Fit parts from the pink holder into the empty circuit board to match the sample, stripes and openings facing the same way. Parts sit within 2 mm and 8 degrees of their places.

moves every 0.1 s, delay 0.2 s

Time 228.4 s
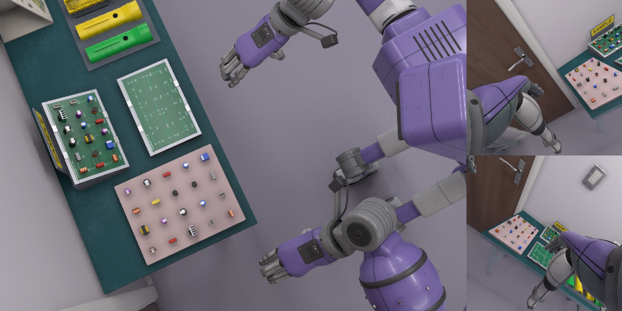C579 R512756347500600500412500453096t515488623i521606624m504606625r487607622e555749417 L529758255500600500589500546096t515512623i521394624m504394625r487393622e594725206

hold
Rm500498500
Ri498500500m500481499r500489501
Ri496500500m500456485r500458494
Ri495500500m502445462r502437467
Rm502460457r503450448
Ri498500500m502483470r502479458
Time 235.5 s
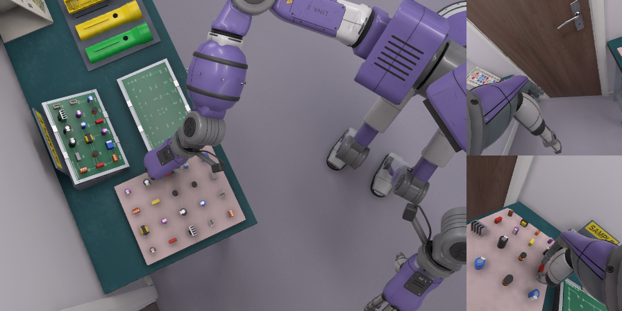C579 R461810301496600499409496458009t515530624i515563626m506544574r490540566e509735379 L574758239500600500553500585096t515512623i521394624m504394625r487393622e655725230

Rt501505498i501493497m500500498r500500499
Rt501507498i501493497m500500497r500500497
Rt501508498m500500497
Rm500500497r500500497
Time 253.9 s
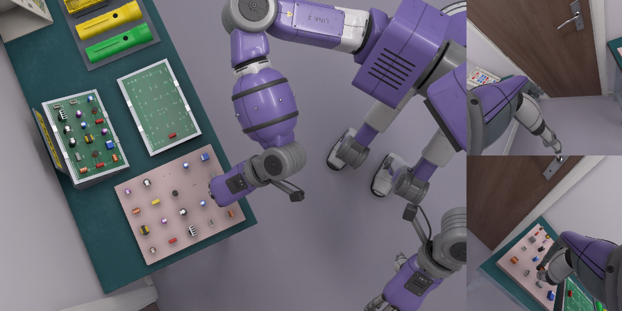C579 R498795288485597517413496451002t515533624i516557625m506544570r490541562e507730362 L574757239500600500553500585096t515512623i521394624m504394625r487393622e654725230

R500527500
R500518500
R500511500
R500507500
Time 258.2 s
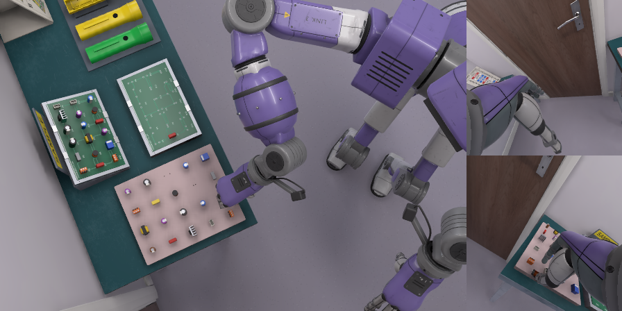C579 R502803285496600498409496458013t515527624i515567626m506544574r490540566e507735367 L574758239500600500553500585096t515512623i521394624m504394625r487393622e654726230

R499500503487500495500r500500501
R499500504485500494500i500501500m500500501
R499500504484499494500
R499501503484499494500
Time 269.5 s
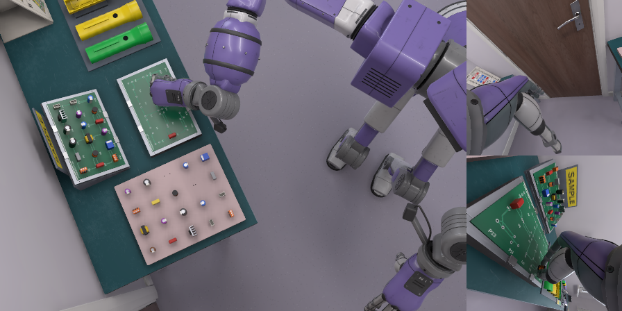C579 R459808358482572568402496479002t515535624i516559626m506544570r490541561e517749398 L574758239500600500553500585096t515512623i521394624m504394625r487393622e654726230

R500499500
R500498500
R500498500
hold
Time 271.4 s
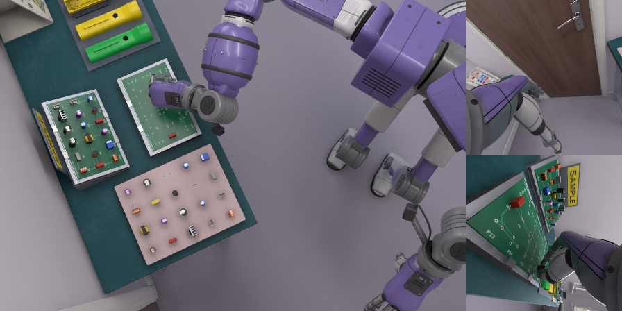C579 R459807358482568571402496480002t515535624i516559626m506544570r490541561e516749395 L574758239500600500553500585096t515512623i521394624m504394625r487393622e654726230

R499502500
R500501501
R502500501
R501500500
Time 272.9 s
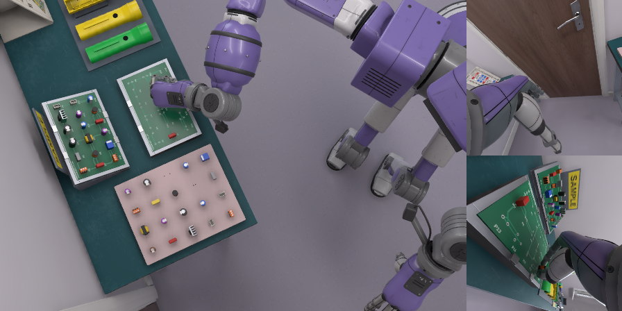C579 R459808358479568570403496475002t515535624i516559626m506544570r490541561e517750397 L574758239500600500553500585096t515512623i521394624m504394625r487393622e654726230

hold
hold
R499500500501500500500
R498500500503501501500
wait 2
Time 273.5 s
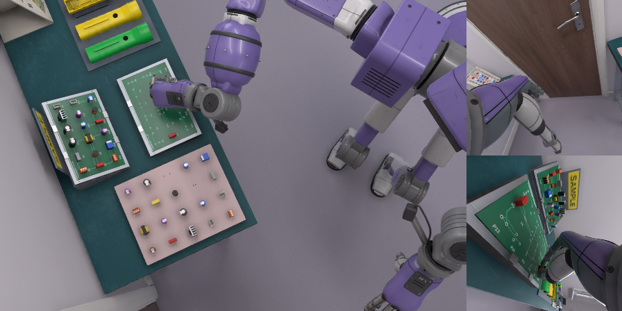C579 R459807358479567571403496476002t515535624i516559626m506544570r490541561e517750397 L574758239500600500553500585096t515512623i521394624m504394625r487393622e654726230

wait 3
R501501499
hold
R501502499
R500502500500501500500
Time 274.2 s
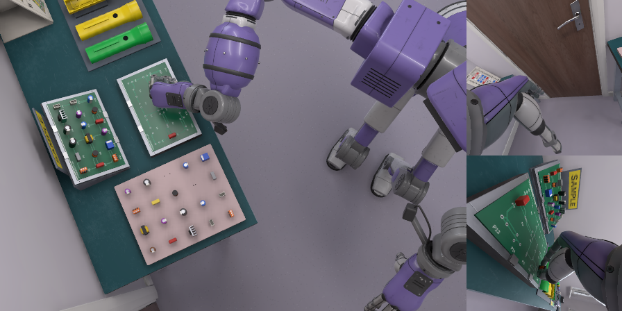C579 R459807358479566572403496476002t515535624i516559626m506544570r490541561e516749396 L574758239500600500553500585096t515512623i521394624m504394625r487393622e654726230

R499502500
hold
R500501500
R502500501
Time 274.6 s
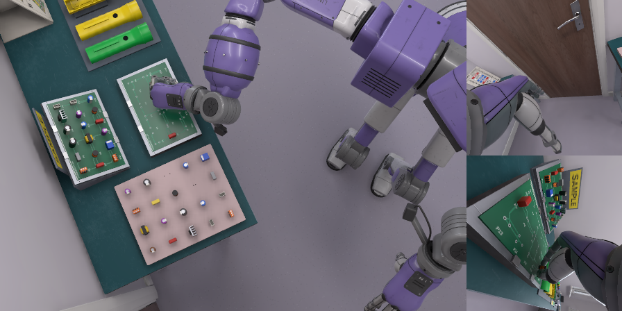C579 R459808358480566573403496477002t515535624i516559626m506544570r490541561e516749395 L574758239500600500553500585096t515512623i521394624m504394625r487393622e654726230

R501501500
R499501500
hold
hold
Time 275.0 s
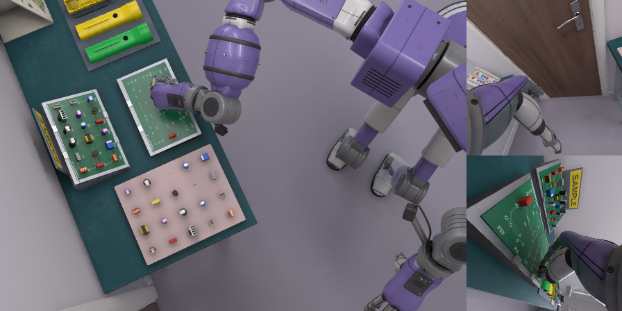C579 R459808358480566573403496477001t515535624i516559626m506544570r490541561e516749395 L574758239500600500553500585096t515512623i521394624m504394625r487393622e654726230

hold
hold
hold
R500499500
R500498500
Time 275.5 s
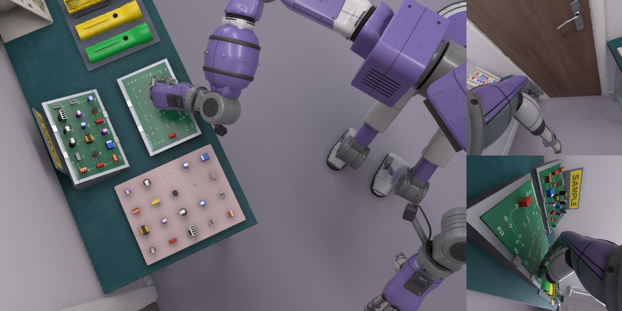C579 R459808358480566573403496477001t515535624i516559626m506544570r490541561e516749395 L574758239500600500553500585096t515512623i521394624m504394625r487393622e654726230

R500498500
hold
hold
hold
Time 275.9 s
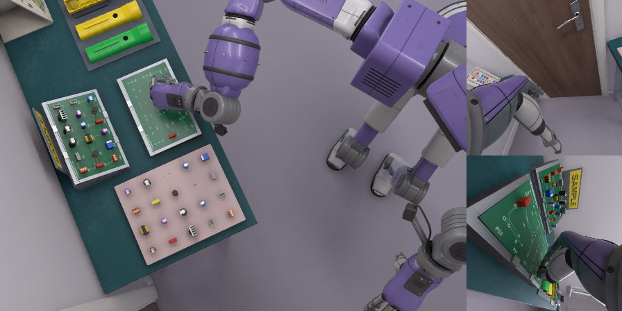C579 R459808358480566573403496477002t515535624i516559626m506544570r490541561e516749395 L574758239500600500553500585096t515512623i521394624m504394625r487393622e654726230

hold
R499500500502500500500
R499500500504501501500
R499501500505502501500
R500501499505502501500
hold
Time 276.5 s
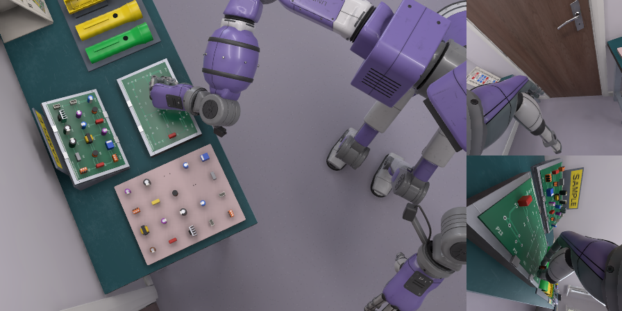C579 R459808358480563575403496478002t515535624i516559626m506544570r490541561e515749394 L574758239500600500553500585096t515512623i521394624m504394625r487393622e654726230

R500500500
hold
hold
hold
R500502500500503500500
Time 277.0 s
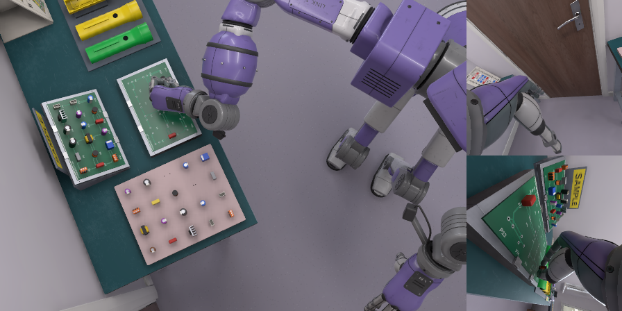C579 R459808358481560578402496479002t515535624i516559626m506544570r490541561e514749391 L574758239500600500553500585096t515512623i521394624m504394625r487393622e654726230

R499503500500505500500
R498503500
hold
R501501500
R502500500i500498500
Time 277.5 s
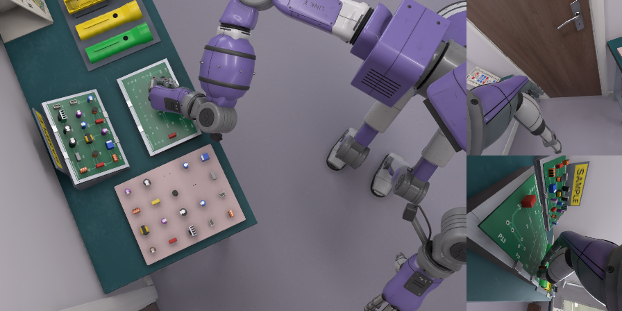C579 R458808358484560578401496483001t515535624i516559625m506544570r490541561e513749389 L574758239500600500553500585096t515512623i521394624m504394625r487393622e654726230

Rt500501500
R500500500t499502501i500498501m500500505r500499505
R499501500i500497501
Rt500503501i501495500
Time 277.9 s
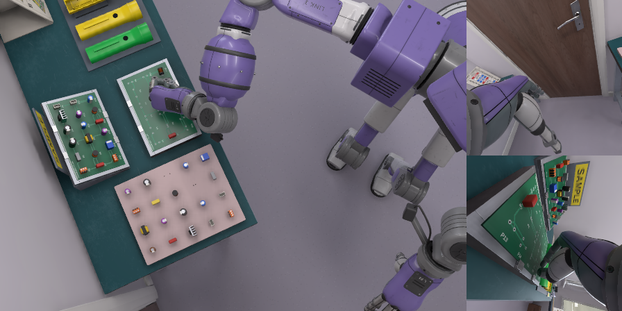C579 R459809358484560578402496483000t516539624i516556625m506544569r490541561e513749390 L574758239500600500553500585096t515512623i521394624m504394625r487393622e654726230

Rt500502500i501496499
Rt500505498i501494498m500500498r500500498
Rm500500497r500500497
Rt500505499i500499500
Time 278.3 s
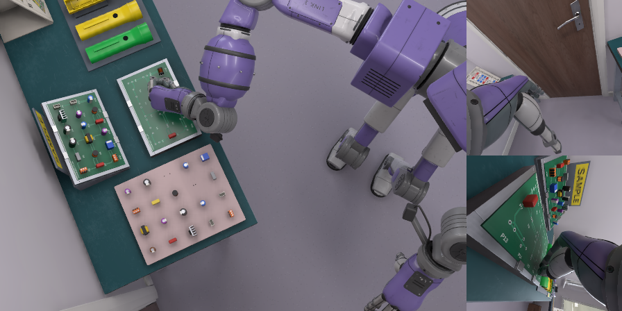C579 R459809358484560578402496483000t515540625i517552626m506544574r490540566e513749389 L574758239500600500553500585096t515512623i521394624m504394625r487393622e654726230

Rm500499500r500499500
Ri500499500m500500501r500500501
Rt501507498i501496498
Ri501495498m500500499r500501499
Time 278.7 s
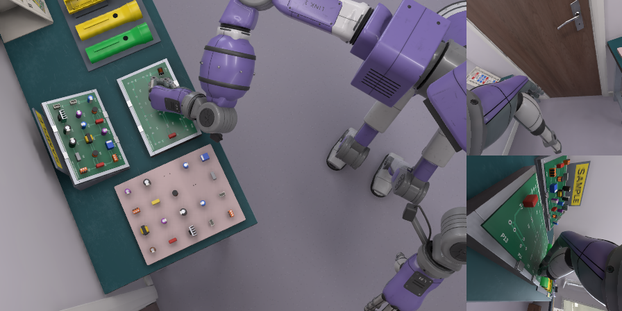C579 R459809358484560578402496483000t515540625i517551626m506543572r490540564e513749389 L574758239500600500553500585096t515512623i521394624m504394625r487393622e654726230

Rm500500498
Rr500500498
R500496500t501501499i500498499m499500500r500499500
R500492500499500500500t500493500i499506500m500500502r500499502
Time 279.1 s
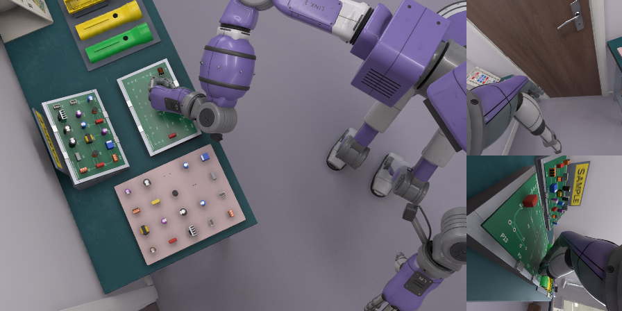C579 R459809358484560578402496483000t515542625i517553626m506543571r490541563e513749389 L574758239500600500553500585096t515512623i521394624m504394625r487393622e654726230

R500489501495499500500t500488500i498511500m500500503r500500503
R500487503490498498500
R499487506485496497500i499507500
R498488509482495496500m500500501
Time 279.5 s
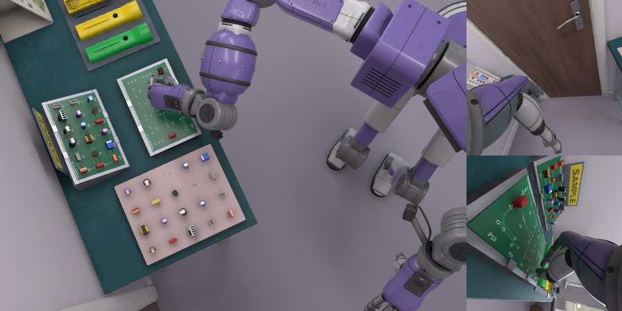C579 R459806358484564575402495482003t515534625i516560625m506543573r490540565e514749392 L574758239500600500553500585096t515512623i521394624m504394625r487393622e654726230

R497491512479495495500e529514537
R497494513478495495500
R497498513477494495500
R496501513477494494500
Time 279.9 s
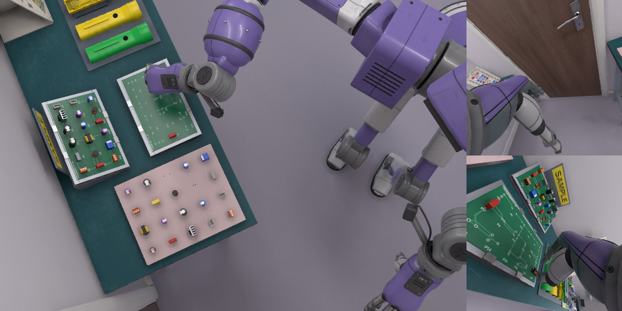C579 R458802361484583554403496477009t515530624i515564625m506544575r490541566e523752405 L574757239500600500553500585096t515512623i521394624m504394625r487393622e654726230

R496504512479495494500
R497506510483496495500
R499508505488497496500
R499509502492498498500
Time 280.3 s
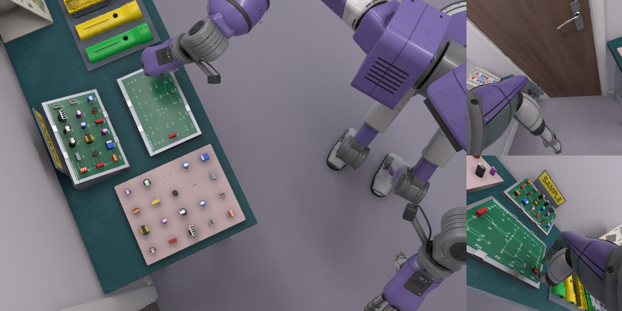C579 R456804365489597522405496470009t515530625i515564625m506544575r490541566e537760417 L574758239500600500553500585096t515512623i521394624m504394625r487393622e654726230

R500509501
R500509500
R500507500
R500504500
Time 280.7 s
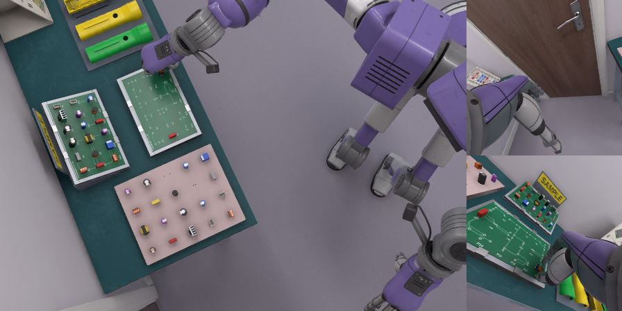C579 R456807366490598515405495469009t515530625i515564625m506544575r490541566e539762418 L574758239500600500553500585096t515512623i521394624m504394625r487393622e654726230

hold
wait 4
R499501500t500506500i500495500
hold
R499501500t500504500i501495500
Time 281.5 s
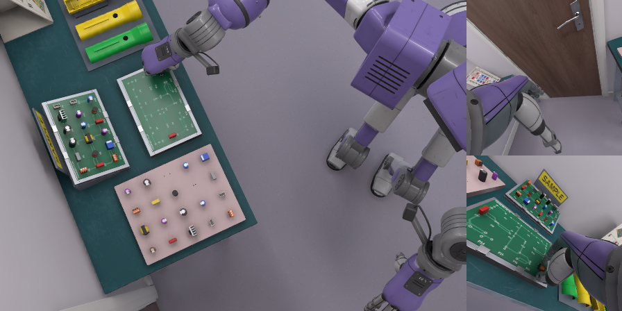C579 R456808365490598515405495469009t515530625i515564625m506544575r490541566e539762418 L574758239500600500553500585096t515512623i521394624m504394625r487393622e654726230

Rt500501499i501494500
Ri501495500
Ri500494500
R500502500t501503499i501493499
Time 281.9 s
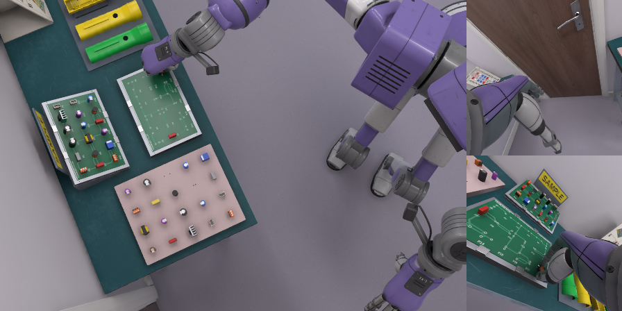C579 R456808365490598515405495469006t515530625i516559626m506544575r490541566e539762418 L574758239500600500553500585096t515512623i521394624m504394625r487393622e654726230

Rt501507499i501495498m500500498r500500499
R500501500m500500497r500500498
R500499500m500500497r500500497
R500495500m500500497
